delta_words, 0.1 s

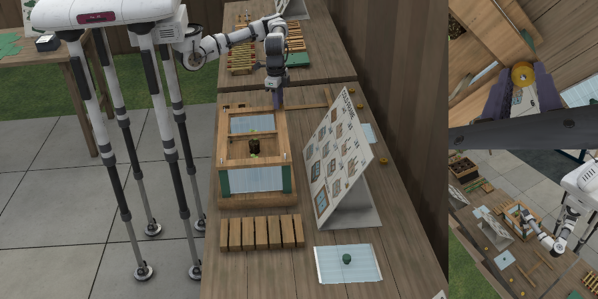R 100 868 1533, 1 100 -1, 45 0 89, 26. Base. Camera 1058, -6 56 82, 99 11 0

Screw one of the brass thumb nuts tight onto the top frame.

R right 0 tipaway 0 open 20 B500500500
